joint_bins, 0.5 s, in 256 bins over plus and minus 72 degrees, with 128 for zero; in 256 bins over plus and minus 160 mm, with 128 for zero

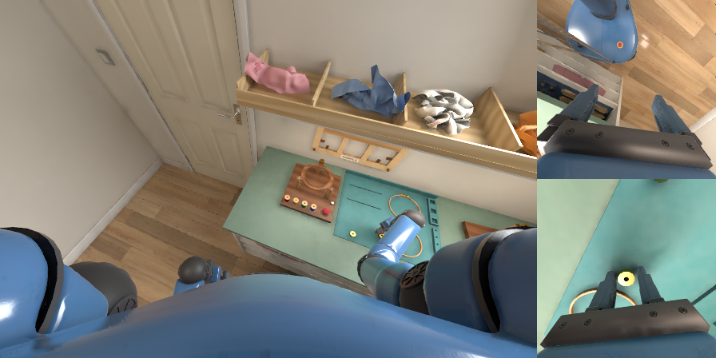R joints 52 15 68 0 -83 15, 350 -561 844, 0 0 -100, 92 40 0, 39. L joints -3 -46 136 0 -90 3, 161 212 946, 0 0 -100, 0 100 0, 94. Torso joints 822. Base. Camera 100 0 1735, 55 0 -84, 0 -100 0

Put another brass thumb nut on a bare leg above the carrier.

126 126 135 128 122 125 48 129 128 128 128 128 127 255 128 128 128 128
